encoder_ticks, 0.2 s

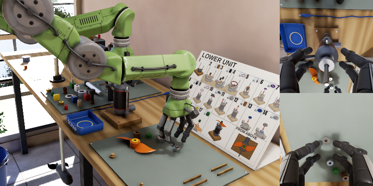R joints 6 39 -5 54 147 105 -39, 611 -250 42, 0 0 -100, -100 0 0, 30, tips 18 -23 147, 18 23 146, -18 23 146, -18 -23 147. L joints -19 18 34 52 133 129 -28, 569 34 145, 0 0 -100, 100 0 0, 65, tips 19 41 146, 18 -41 147, -18 -41 147, -18 41 147. Torso joints 819. Base. Camera 20 -906 555, 52 77 -38, 84 -55 4
2114,2486,1989,2660,3721,3245,1604,30,18,-23,147,18,23,146,-18,23,146,-18,-23,147,1836,2249,2436,2635,3566,3519,1730,65,19,41,146,18,-41,147,-18,-41,147,-18,41,147,819,0,0,2048

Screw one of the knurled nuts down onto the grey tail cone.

2113,2485,1989,2661,3721,3246,1604,30,18,-23,147,18,23,147,-18,23,147,-18,-23,147,1847,2223,2533,2627,3487,3633,1642,65,19,41,146,18,-41,147,-18,-42,147,-18,41,147,819,0,0,2048
